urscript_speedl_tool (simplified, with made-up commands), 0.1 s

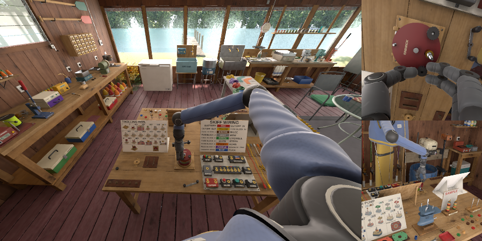R -14 829 569, 0 100 -1, 13 -1 -99, 17, tips 0 -21 159, 15 19 160, -15 19 160. Base. Camera 934, 0 63 77, 100 0 0

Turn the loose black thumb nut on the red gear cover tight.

speedl(in_tool([0.000, 0.003, 0.004, 0.04, 0.01, -0.03]), a=5)
rq_move(237)
set_thumb([0.000, -0.009, -0.004])
set_index([0.000, 0.000, 0.000])
set_middle([0.000, 0.000, 0.000])
set_base([0.000, 0.000, 0.00])
